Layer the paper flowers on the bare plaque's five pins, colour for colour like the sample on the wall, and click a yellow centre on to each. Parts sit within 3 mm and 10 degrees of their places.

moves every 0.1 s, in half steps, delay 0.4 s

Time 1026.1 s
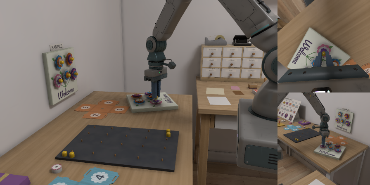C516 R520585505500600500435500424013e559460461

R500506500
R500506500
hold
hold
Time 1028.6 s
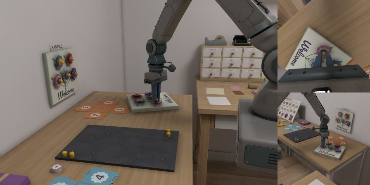C516 R520587505500600500435500424013e557461462

hold
hold
hold
R500488500
R498476496
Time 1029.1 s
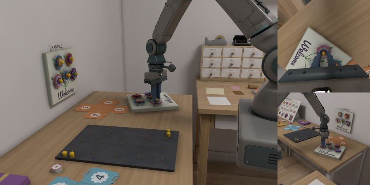C516 R520587505500600500435500424021e557461462

R487472481
R474478462500496500500
R455486435500494500500
R442488417500494500500
R436490403500494500500
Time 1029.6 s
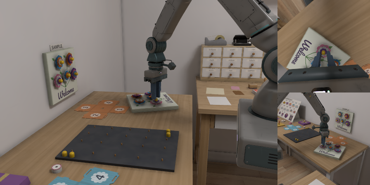C516 R519583504500600500435500424021e559460459

R433494400
R433496400500496500500
R431498402500496500500
R431498402499494502500
